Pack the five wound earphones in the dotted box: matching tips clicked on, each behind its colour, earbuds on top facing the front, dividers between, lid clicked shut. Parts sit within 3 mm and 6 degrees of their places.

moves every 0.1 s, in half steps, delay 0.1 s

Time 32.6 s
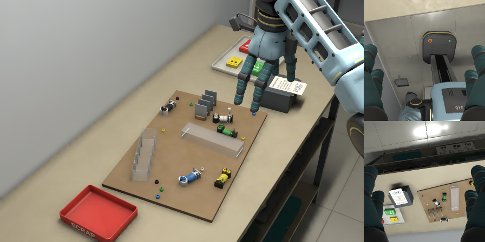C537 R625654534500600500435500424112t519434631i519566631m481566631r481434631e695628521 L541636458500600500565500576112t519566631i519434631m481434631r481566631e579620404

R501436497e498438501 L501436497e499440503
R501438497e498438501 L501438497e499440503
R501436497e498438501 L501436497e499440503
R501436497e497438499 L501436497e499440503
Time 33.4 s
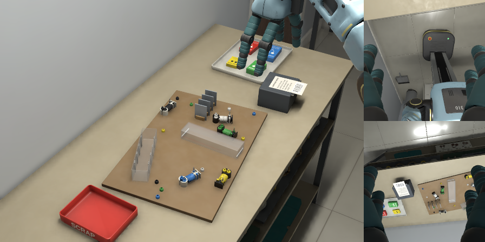C537 R625634534500600500435500424112t519434631i519566631m481566631r481434631e695608521 L541616458500600500565500576112t519566631i519434631m481434631r481566631e579600404

R501438497e498438501 L501438497e499440503
R501442497e498440501 L501442497e494442500
R501450497e501442502 L501450497e494442496
R501458497e501452502 L501460497e496450495
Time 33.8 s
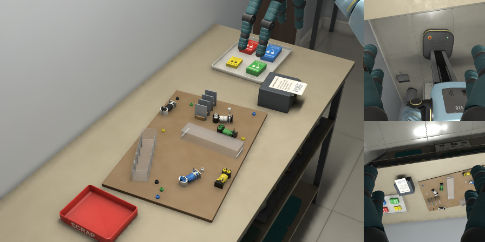C537 R625625534500600500435500424112t519434631i519566631m481566631r481434631e695598522 L541606458500600500565500576112t519566631i519434631m481434631r481566631e579590404

R501468497e501464502 L503470497e499464496
L503480497e498480501
hold
hold
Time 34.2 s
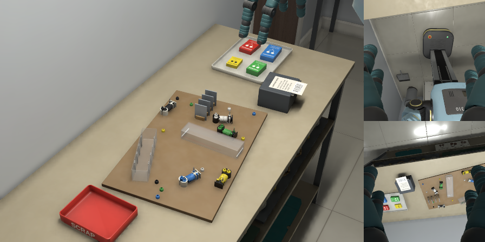C537 R625619534500600500435500424112t519434631i519566631m481566631r481434631e695591522 L541601458500600500565500576112t519566631i519434631m481434631r481566631e579583403

hold
hold
B500500501
B502498506
B505494515
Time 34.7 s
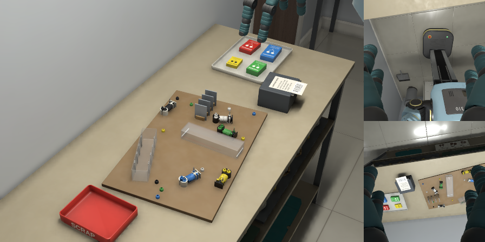C537 R624619534500600500435500424112t519434631i519566631m481566631r481434631e695591522 L541600458500600500565500576112t519566631i519434631m481434631r481566631e579583403

B509490526
R501500502 B512487535
B515484544
L500500500 B518482552
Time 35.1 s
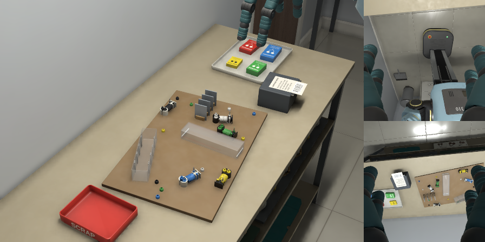C537 R617619536500600500441500420112t519434631i519566631m481566631r481434631e688591529 L538600454500600500559500580112t519566631i519434631m481434631r481566631e580583403

B521479560
B524477567
B526475573
B527473577
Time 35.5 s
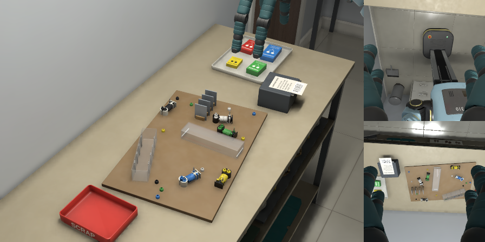C537 R597619539500600500455500411112t519434631i519566631m481566631r481434631e668591544 L533600445500600500545500589112t519566631i519434631m481434631r481566631e583583401

B528472580
B530471582
B530471584
B530471584
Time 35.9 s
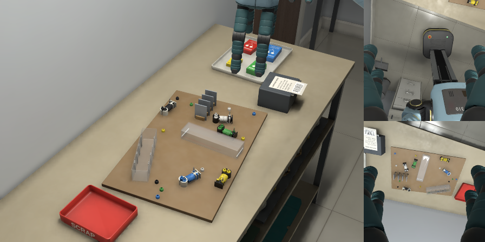C537 R569619538500600500477500403112t519434631i519566631m481566631r481434631e637591559 L529600432500600500523500597112t519566631i519434631m481434631r481566631e587583400

B529472582
B528473579
B527474576
B525475571
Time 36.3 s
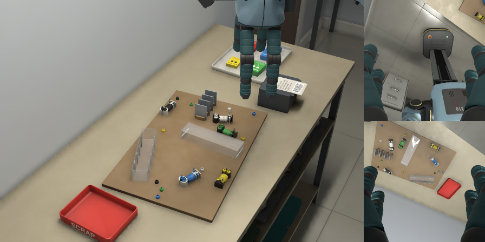C537 R541619529500600500501500400112t519434631i519566631m481566631r481434631e602591566 L527600417500600500499500600112t519566631i519434631m481434631r481566631e592583400

B523477565
B520480558
B517483550
B514485541
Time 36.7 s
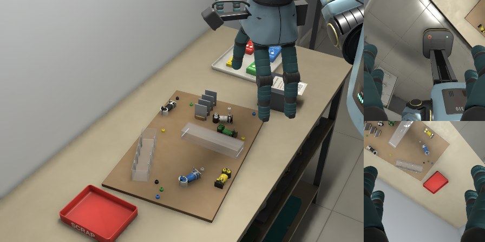C537 R520619518500600500520500402112t519434631i519566631m481566631r481434631e574591566 L529600405500600500479500598112t519566631i519434631m481434631r481566631e596583400

B511488532
B508492523
B504496513
hold
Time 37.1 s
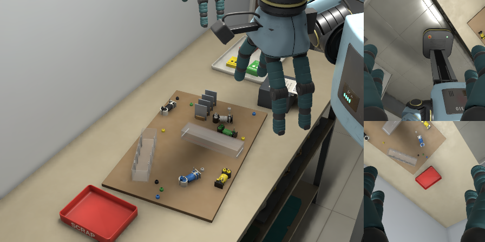C537 R511619510500600500530500405112t519434631i519566631m481566631r481434631e559591563 L531600399500600500470500595112t519566631i519434631m481434631r481566631e598583401

hold
hold
hold
hold
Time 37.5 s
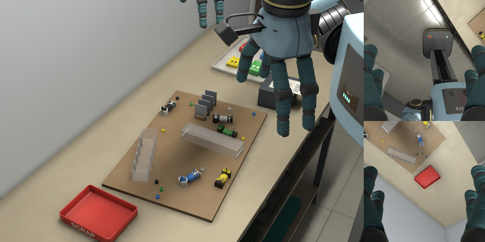C537 R511619509500600500531500405112t519434631i519566631m481566631r481434631e558591563 L532600398500600500469500595112t519566631i519434631m481434631r481566631e598583401

hold
hold
hold
hold
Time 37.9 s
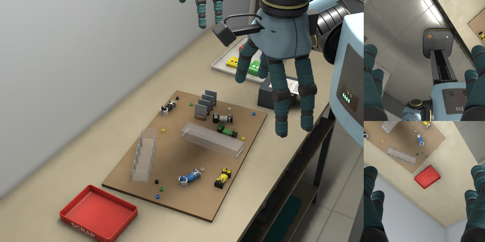C537 R510619509500600500531500405112t519434631i519566631m481566631r481434631e558591563 L531600398500600500469500595112t519566631i519434631m481434631r481566631e598583401

hold
hold
hold
hold
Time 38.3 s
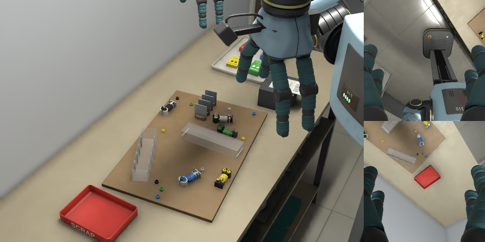C537 R511619509500600500531500405112t519434631i519566631m481566631r481434631e558591563 L531600398500600500469500595112t519566631i519434631m481434631r481566631e598583401

hold
R501514497500498500500t500504500i500496500m500496500r500504500e489510506
R499534496500496500500t500512500i500488500m500488500r500512500e477524514
R491568492500490500500e460546524
R485596488499486503500t500511500i500489500m500489500r500511500e449564530
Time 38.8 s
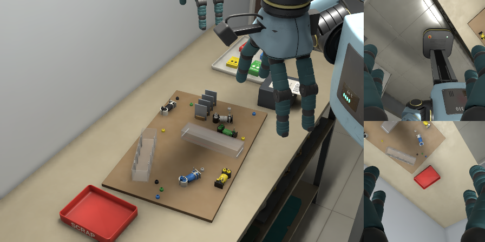C537 R510621509500600500532500405107t519439631i519562632m481562632r481438632e557592564 L531600398500600500469500595112t519566631i519434631m481434631r481566631e598583401

R480620485499484503500t500511499i500490499m500490499r500510499
R480634484497482503500t500511497i500489499m500489499r500511499
R480640484496482501500t500511491i500489494m500489494r500511494
R482642483496482501500t500516484i500487487m500487487r500513487e470546512
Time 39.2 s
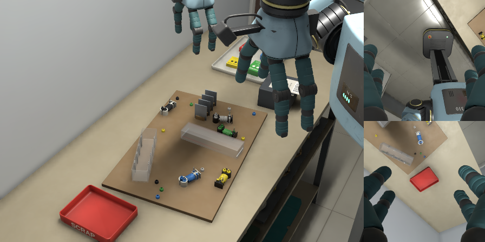C537 R507638507499600500539500408078t519454630i519548631m481548631r481452631e550602568 L531600398500600500469500595112t519566631i519434631m481434631r481566631e598583401

R481642481499480503500t500506491i500486484m500486484r500514484e466548507
R481642481499480503500t500505493i500495492m500495492r500505492e463554504
R479644482499480503500t500503496i500495494m500495494r500505494e461554498
R479644482497480503500t500503498i500499500m500499500r500501500
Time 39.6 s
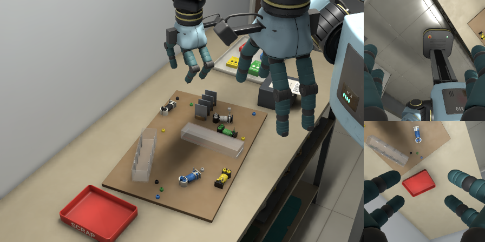C537 R503660504499600499548500413052t519465618i519533618m481533618r481467618e544609570 L531600398500600500469500595112t519566631i519434631m481434631r481566631e598583401

R480644484497480503500t500508497i500489497m500489497r500511497e463558491
R480644484497480503500t500502499i500497499m500497499r500503499
R480644484497482503500t500506498i500491497m500491497r500509497
R479644482497482503500t500498500i500503498m500503498r500497498
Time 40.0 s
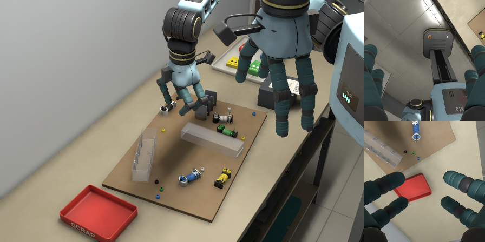C537 R500683501498600498558499418040t519472614i519528616m481528616r481472616e538618568 L531600398500600500469500595112t519566631i519434631m481434631r481566631e598583401

R479644482497482505500e464562474
R480644484497480505500
R480640484497480505500t500498500i500502500m500502500r500498500
R480632485497482505500
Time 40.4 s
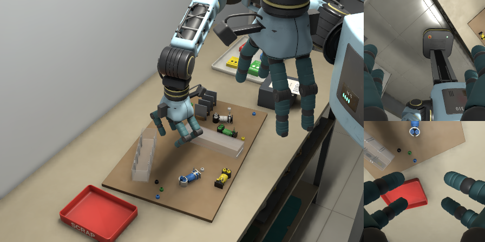C537 R496706498498600497566499424043t519471614i519530614m481530614r481470614e532627564 L531600398500600500469500595112t519566631i519434631m481434631r481566631e598583401

R485608488499486504500
R491578491499490504500
R494546496499494503500
hold
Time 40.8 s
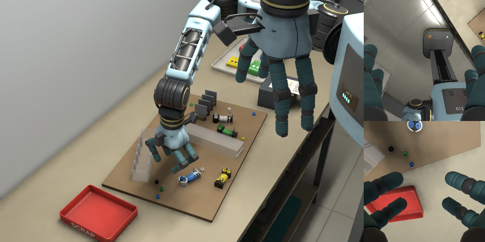C537 R493725496497600496572500430045t519470614i519530614m481530614r481470614e528636559 L531600398500600500469500595112t519566631i519434631m481434631r481566631e598583401

hold
hold
hold
hold
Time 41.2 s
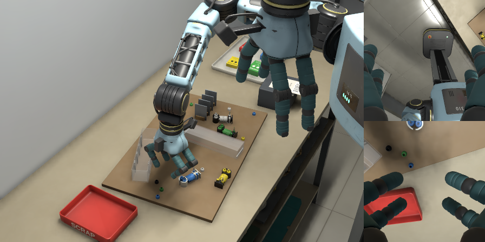C537 R492728496496600496573500431045t519470614i519530614m481530614r481470614e528637558 L531600398500600500469500595112t519566631i519434631m481434631r481566631e598583401

hold
hold
R504496499
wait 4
R495508497495494504500t500509495i500491495m500491495r500509495
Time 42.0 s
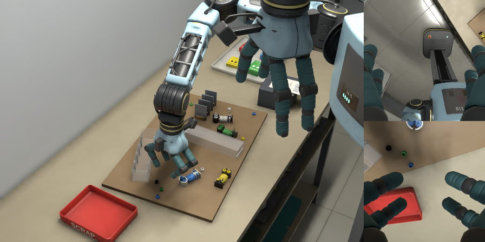C537 R493727496496600496573500431045t519470614i519530614m481530614r481470614e528637558 L531600398500600500469500595112t519566631i519434631m481434631r481566631e598583401

R484518495486486509500
R465534491472472518500t500508495i500492495m500492495r500508495
R452548489460462526500t500507499i500493498m500493498r500507498e511538528
R447562486457458529500t500502499i500496498m500496498r500504498
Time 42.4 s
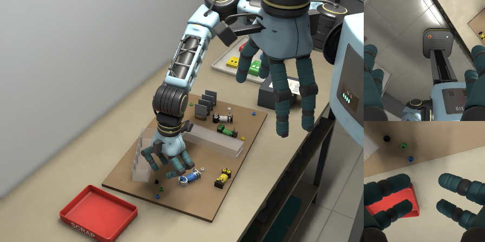C537 R489731494492599487579498438027t519479609i519522610m481522610r481478610e528639559 L531600398500600500469500595112t519566631i519434631m481434631r481566631e598583401

R450570489460462530500t500506497i500490495m500490495r500510495
R464576493470472525500t500502498i500497498m500497498r500503498
R478576497480482517500t500506496i500492495m500492495r500508495
R491564499t500501501i500499501m500499501r500501501
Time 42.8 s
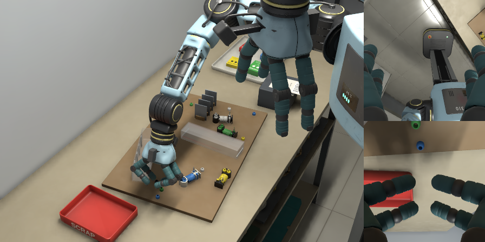C537 R481742492484592465589499455015t519484607i519515607m481515607r481485607e530647562 L531600398500600500469500595112t519566631i519434631m481434631r481566631e598583401

R497548499t500504499i500494498m500494498r500506498
R502528499t500498503i500504504m500504504r500496504
hold
hold
